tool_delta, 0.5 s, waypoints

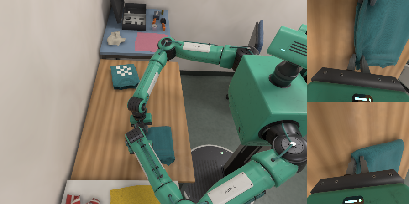R 2 980 622, 21 97 -8, 98 -21 0, 15. L 7 981 475, 21 97 7, 98 -21 0, 15. Base. Camera 999, 4 76 65, 100 -5 0

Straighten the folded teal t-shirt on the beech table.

R500505504483501501492 L500504502484500500492 B500500500
